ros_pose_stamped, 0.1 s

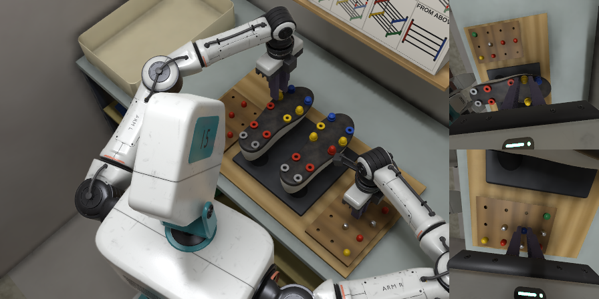R 432 -243 43, 0 0 -100, 97 -24 0, 15. L 585 82 190, 0 0 -100, 97 -24 0, 25. Base. Camera -191 -328 1344, 40 33 -85, 52 -85 -8
right_pose: {position: {x: 0.4319, y: -0.2428, z: 0.0432}, orientation: {x: 0.788, y: 0.616, z: 0.001, w: 0.001}}
right_gripper: {position: 0.0153}
left_pose: {position: {x: 0.5854, y: 0.0817, z: 0.1897}, orientation: {x: -0.787, y: -0.617, z: 0.000, w: 0.002}}
left_gripper: {position: 0.0248}
base: {forward: 0.0000, left: 0.0000, turn_left: 0.000}

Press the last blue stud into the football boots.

right_pose: {position: {x: 0.4319, y: -0.2428, z: 0.0622}, orientation: {x: 0.788, y: 0.616, z: 0.001, w: 0.001}}
right_gripper: {position: 0.0000}
left_pose: {position: {x: 0.5828, y: 0.0831, z: 0.2077}, orientation: {x: -0.786, y: -0.618, z: 0.001, w: 0.003}}
